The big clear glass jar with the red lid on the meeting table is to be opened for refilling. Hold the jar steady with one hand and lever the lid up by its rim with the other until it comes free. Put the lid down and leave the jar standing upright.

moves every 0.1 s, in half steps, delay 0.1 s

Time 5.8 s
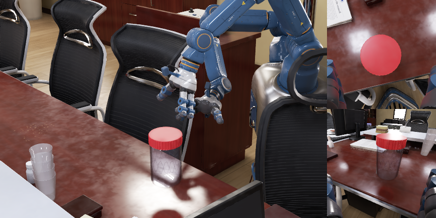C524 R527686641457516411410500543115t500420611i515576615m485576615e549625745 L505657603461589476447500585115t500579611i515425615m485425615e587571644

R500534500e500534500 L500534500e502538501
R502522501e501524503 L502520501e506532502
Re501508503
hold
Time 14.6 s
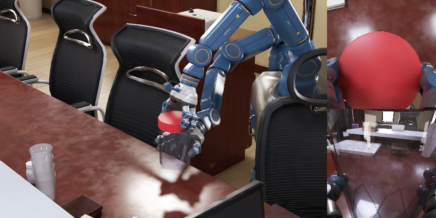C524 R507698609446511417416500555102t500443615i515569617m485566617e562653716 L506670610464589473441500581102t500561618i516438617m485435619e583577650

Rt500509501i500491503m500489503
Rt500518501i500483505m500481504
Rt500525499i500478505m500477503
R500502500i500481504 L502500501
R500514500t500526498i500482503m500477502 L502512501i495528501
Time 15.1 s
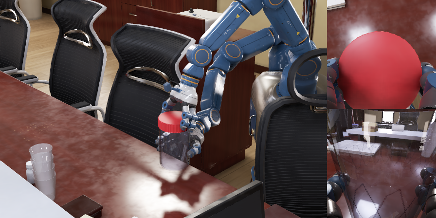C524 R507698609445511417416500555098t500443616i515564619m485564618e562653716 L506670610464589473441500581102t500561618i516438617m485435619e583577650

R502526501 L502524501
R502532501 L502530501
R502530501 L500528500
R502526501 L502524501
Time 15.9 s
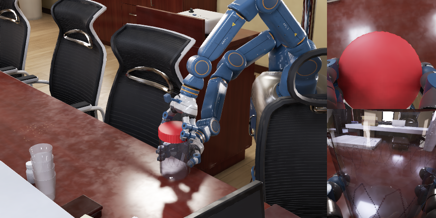C524 R507707610446511417416500555098t500443616i515564619m485563618e565661714 L506679610464589473441500581102t500561618i515438618m485435619e579580649

L500494500
L499490502496500498500
L500488500494500498500m503508502
L501490503493500495500
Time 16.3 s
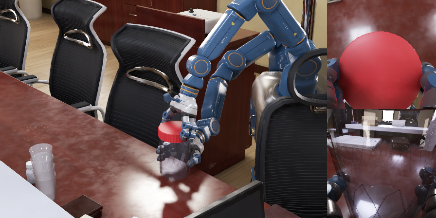C524 R506708610446511417416500555098t500443616i515564619m484563618e565661714 L506678610465589472441502581102t500562618i515438618m485435619e578580651

L502492501493500495500
L499492502490500492500
L498488504485500489500e486502529
L498484504483500489500e484502534
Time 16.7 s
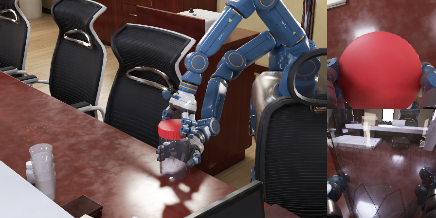C524 R507708610446511417416500555098t500443616i515564619m484563618e565661714 L505676610469589466442511580102t500562618i515438618m485436619e576580656

L499482502483500489500e485502535
hold
Ri500484503 L499496502497500497500
hold
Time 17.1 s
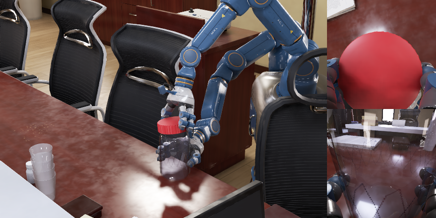C524 R507708610446511417416500555098t500443616i515564619m484563618e565661714 L505674611475587458443522579102t500562618i515438618m485436619e574580661

L502500501i496529501
Rt500518500i500489502m500484502 L500498500501500503500
Rt500505501i500497501m500495501 L495492502507500505500
Rt500499500i500501500m500501500 L488488504514502508500
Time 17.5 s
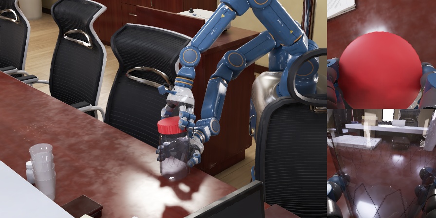C524 R507708610446511417416500555098t500443616i515564618m484564617e565661714 L505674611474587458443521579102t500562618i515438618m485436619e575580660

Rt500498500 L477482503519504512500
Rt500498500i500501501m500502501 L463482506522506516500
Rt500498500i500501501m500502501 L444488514519508512500
Rt500492500i500506498m500506500 L429494520513512505500
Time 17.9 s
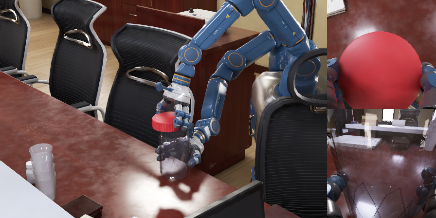C524 R507708610446511417416500555104t500441616i515568618m484566617e565661715 L498670612465589472444504583102t500562618i515438618m485436619e577581651

Rt500485498i500513493m500510496 L418502526506514500500
Rt500481495i500520486m501514492 L413508527502512501500
Rt500487495i500516489m501510494 L412522528502512501500t500481502m502506502
R501498503t500492495i500507494m500506496 L418540526503512499500
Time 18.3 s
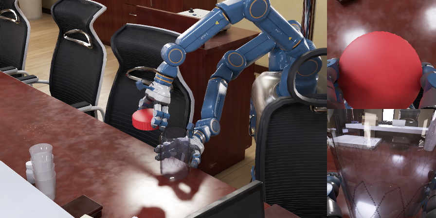C524 R507708610446511417416500555115t500425613i515581611m485577614e565661715 L480671618462590479452500588102t500562618i515438618m485436619e565592651

R509498515i501500500m500501499 L432564522501510498500
R518494529i500496503 L451584514500508500500
R524490536i500495504 L472594510
R526488537t500499500 L488598504499502502500
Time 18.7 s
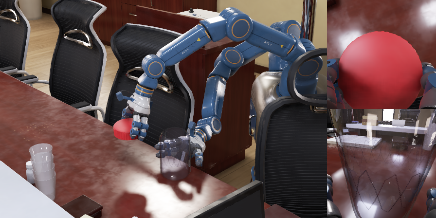C524 R509707614446511417416500555115t500420610i515583609m485579612e560656720 L466687622462591483458500591102t500562618i515438618m485435619e554609651

R527484539e470470540 L495598502
R526480541 L497592501
R529478545i500499501 L497574501
R531478545 L498554499
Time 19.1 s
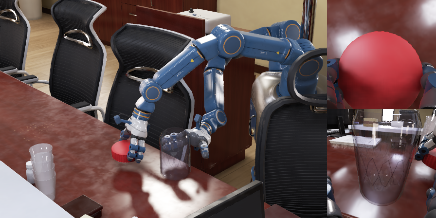C524 R515704623445511417416500555115t500419610i515580612m485579612e554648729 L464708622462591483459500591102t500562618i515438618m485435619e550622651

R528480538 L502536501
R519484527 L502522501
R510492513 L502510501
R503498503
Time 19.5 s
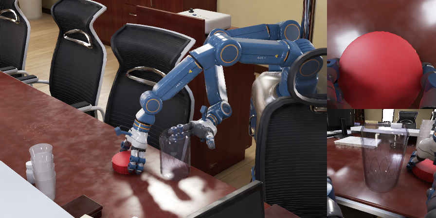C524 R520700630446511417416500555115t500419610i515580612m485579612e552643733 L464715622462591483459500591102t500561618i515438618m485435619e549626651

L501502498
hold
Lt500487502i498521502m501504501
Lt500496501i499506502m500501501
Lt500501500i500499500m500499500
Lt500501500m500498500
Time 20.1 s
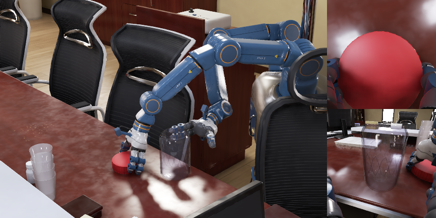C524 R520700630446511417416500555115t500419610i515580612m485579612e552643733 L464715622462591482459500591104t500563617i516438618m485434619e548626651

Lt500501501i500499500m500499500
Lt500501501i499498501m500498500
Lt500504500i499494500m500494497
Lt500514493i499487495m500486491
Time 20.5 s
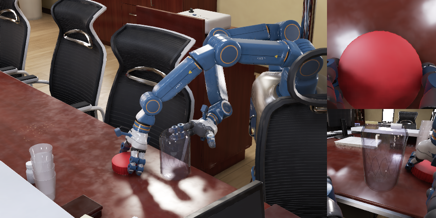C524 R520700630446511417416500555115t500419610i515580612m485579612e552643733 L464715622462591483459500591111t500566617i516434617m485431618e549626651

Lt500517490i499483492m500484488
Lt500513492i500489494m500490493
Lt500506496i500495497m500497498
Lt500501500m500502502
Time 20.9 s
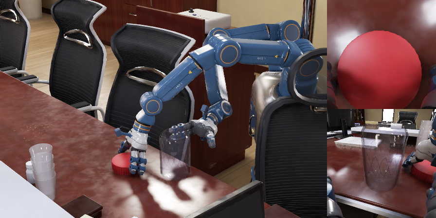C524 R520700630446511417416500555115t500419610i515580612m485579612e552643733 L464715622462591483459500591115t500580610i515420612m485418609e549626651

L502494501i500501501
L502476501i500501500
L503458503
L503446503
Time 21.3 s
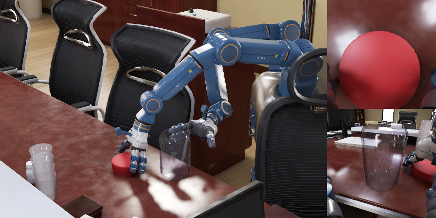C524 R520700630446511417416500555115t500419610i515580612m485579612e552643733 L464712622461591483459500591115t500581610i515421612m485420611e549622651

L500440504
L496440505e511468500
L491438505e509474499
L486426507e509474504
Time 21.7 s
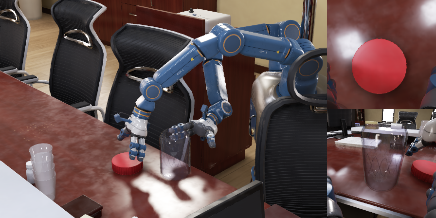C524 R520700630446511417416500555115t500419610i515580612m485579612e552643733 L464699623461591483459500591115t500580610i515421612m485420612e552614651

L485418511
L485420509
L487426505
L491444505
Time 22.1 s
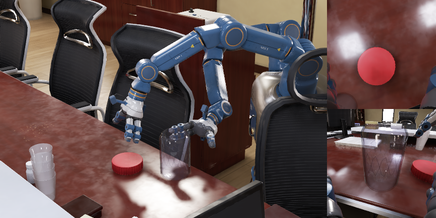C524 R520700630446511417416500555115t500419610i515580612m485579612e552643733 L461682625461591483459500591115t500580610i515421612m485420612e553610653

L494462504
L497482501
L498494499
hold
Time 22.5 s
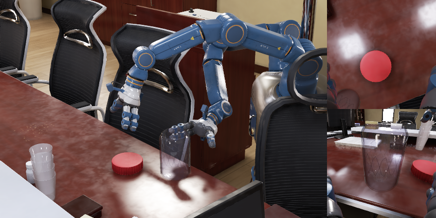C524 R520700630446511417416500555115t500419610i515580612m485579612e552643733 L460675626462591483459500591115t500580610i515421612m485420612e554609654

hold
hold
hold
hold
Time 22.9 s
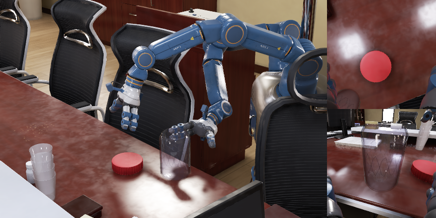C524 R520700630446511417416500555115t500419610i515580612m485579612e552643733 L459675626462591483459500591115t500580610i515421612m485420612e553609654

hold
hold
hold
hold
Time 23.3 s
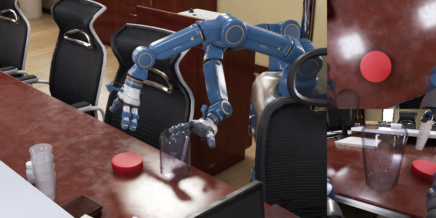C524 R520700630446511417416500555115t500419610i515580612m485579612e552643733 L459675626462591483459500591115t500580610i515421612m485420612e553609654

done
